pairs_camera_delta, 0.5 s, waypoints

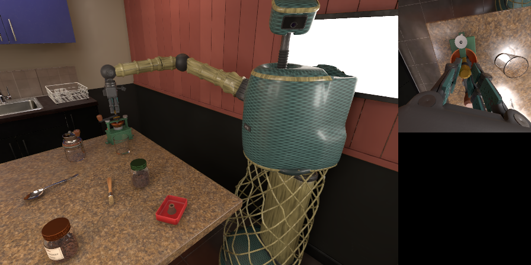R -533 -146 1350, 0 91 41, 29 39 -87, 24. Base. Camera 637, 0 -91 -41

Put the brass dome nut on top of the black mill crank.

position x=+0 y=+10 z=+6 rotation rx=+0.0 ry=+8.2 rz=+3.7 grip=-24 | base forward=+0 left=+0 turn_left=+0.0
